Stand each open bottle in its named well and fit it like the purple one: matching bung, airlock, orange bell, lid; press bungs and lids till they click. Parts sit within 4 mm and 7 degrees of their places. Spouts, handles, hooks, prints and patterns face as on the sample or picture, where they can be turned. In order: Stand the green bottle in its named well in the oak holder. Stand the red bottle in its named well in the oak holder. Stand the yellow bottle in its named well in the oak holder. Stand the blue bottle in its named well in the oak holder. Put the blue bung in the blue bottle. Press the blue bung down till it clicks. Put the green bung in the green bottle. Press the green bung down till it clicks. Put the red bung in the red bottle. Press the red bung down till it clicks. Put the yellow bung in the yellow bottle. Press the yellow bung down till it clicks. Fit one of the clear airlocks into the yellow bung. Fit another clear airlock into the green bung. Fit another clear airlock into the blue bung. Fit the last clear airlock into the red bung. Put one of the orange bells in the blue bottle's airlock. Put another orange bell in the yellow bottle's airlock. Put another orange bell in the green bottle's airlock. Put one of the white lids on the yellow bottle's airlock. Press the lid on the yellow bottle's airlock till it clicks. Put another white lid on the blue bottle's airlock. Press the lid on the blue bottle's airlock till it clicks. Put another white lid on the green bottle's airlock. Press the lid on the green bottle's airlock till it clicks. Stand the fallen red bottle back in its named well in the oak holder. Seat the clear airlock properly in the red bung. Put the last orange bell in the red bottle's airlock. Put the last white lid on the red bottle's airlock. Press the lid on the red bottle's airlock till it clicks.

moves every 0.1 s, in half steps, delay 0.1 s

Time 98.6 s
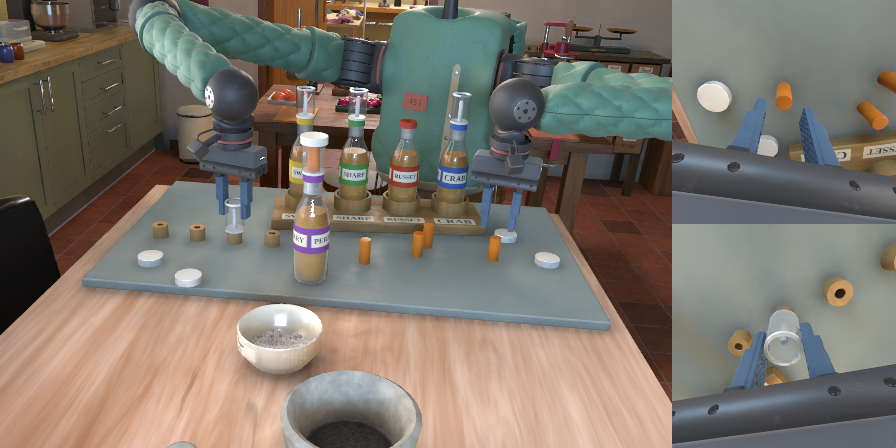C523 R457612517500600500407500538034e399538629 L575609508500600500407500537036e699559531

R514436503
R529436505
R551432506
R566430508
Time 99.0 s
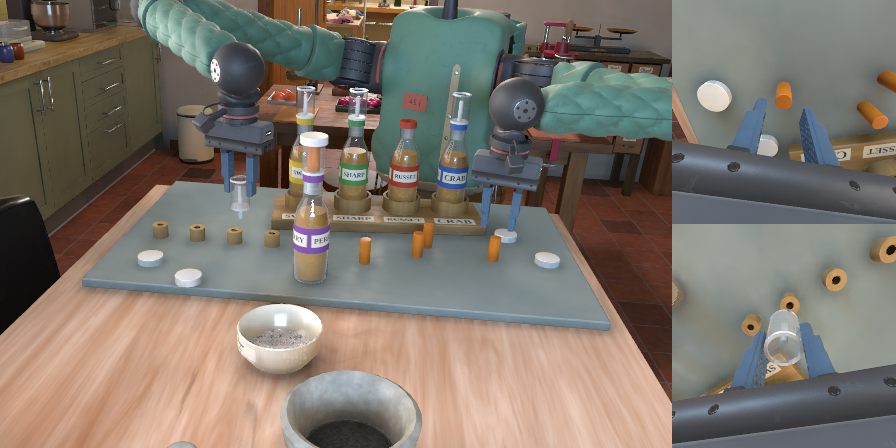C523 R461600517500600500407500538034e401532629 L575609509500600500407500537036e699559531

R581426513e532464468
R586430517e533462470
R588432520e535464469
R589434525e535466469 L499496503
